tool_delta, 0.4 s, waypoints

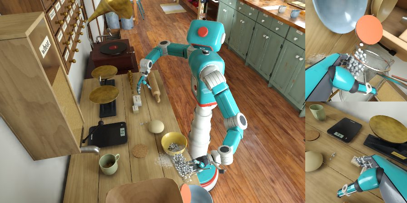R -85 741 988, 41 78 -48, -91 39 -15, 63, tips 10 -8 81, 14 69 82, 3 70 83, -8 70 80, -19 69 68. L 104 712 445, -85 -48 -21, 48 -88 5, 63, tips 13 9 81, 13 -73 80, 2 -71 83, -8 -70 81, -18 -62 71. Camera 890, -3 64 77, 100 5 0

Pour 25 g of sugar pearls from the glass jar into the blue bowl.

R500500500 L500500501500500500493t499449493i500534502m501521500r501507501l500502501
